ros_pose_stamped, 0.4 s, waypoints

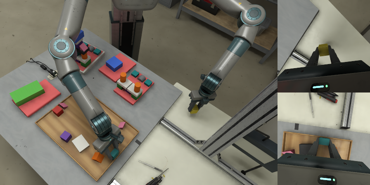R 798 -221 39, 22 17 -96, 63 -77 1, 38. L 632 272 66, 1 0 -100, 5 100 0, 38. Base. Camera 1087 -263 1015, -53 21 -82, 21 97 11
right_pose: {position: {x: 0.7982, y: -0.2208, z: 0.0395}, orientation: {x: -0.932, y: -0.334, z: -0.133, w: 0.044}}
right_gripper: {position: 0.0377}
left_pose: {position: {x: 0.6317, y: 0.2720, z: 0.0664}, orientation: {x: 0.025, y: 1.000, z: 0.002, w: 0.003}}
left_gripper: {position: 0.0377}
base: {forward: 0.0000, left: 0.0000, turn_left: 0.000}

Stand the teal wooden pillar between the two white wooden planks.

right_pose: {position: {x: 0.7937, y: -0.2209, z: 0.0860}, orientation: {x: -0.932, y: -0.333, z: -0.134, w: 0.044}}
right_gripper: {position: 0.0278}
left_pose: {position: {x: 0.6316, y: 0.2718, z: 0.0666}, orientation: {x: 0.025, y: 1.000, z: 0.003, w: 0.003}}
left_gripper: {position: 0.0000}
base: {forward: 0.0001, left: 0.0000, turn_left: 0.000}
